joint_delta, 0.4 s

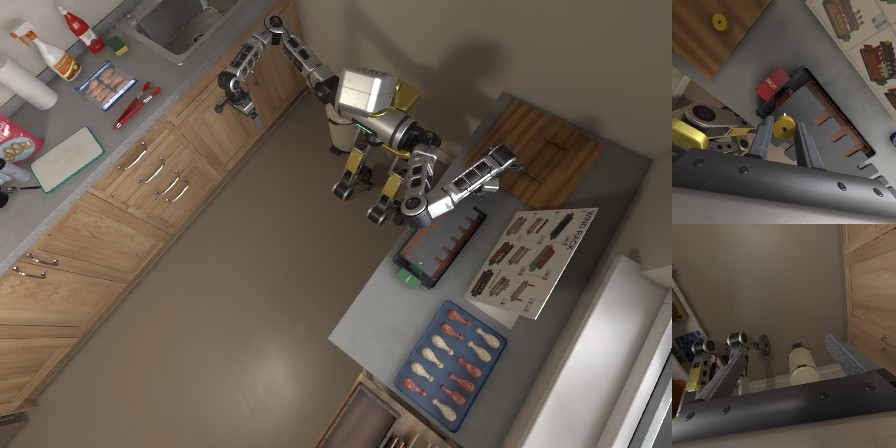R joints 23 114 -16 109 114 -90 11, 308 -458 178, 0 0 -100, 0 -100 0, 110. L joints 106 22 55 133 -121 -99 140, 41 453 198, 0 1 -100, 85 53 0, 29. Torso joints 287. Base. Camera 679 444 1281, -20 -27 -94, -63 77 -9

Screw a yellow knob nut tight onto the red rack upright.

L480499546524537523497489
